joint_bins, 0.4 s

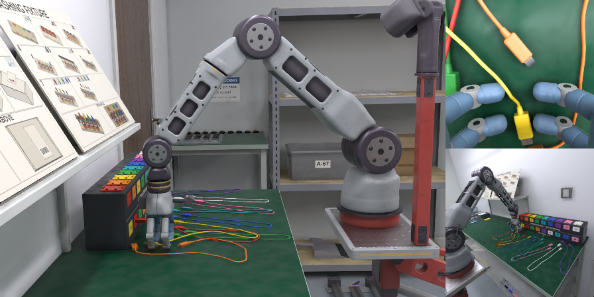R joints -9 41 102 1 37 -81, 845 88 -1, 0 1 -100, 1 100 1, 26, tips 19 -21 131, 18 21 130, -18 21 131, -18 -21 131. Torso joints 403. Base. Camera 656 1373 476, 2 -99 -17, -100 -1 -2

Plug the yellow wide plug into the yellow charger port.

128 128 128 128 129 115 52 128 129 128 128 128 128 128 128 128 128 128 128 128 128 128 128
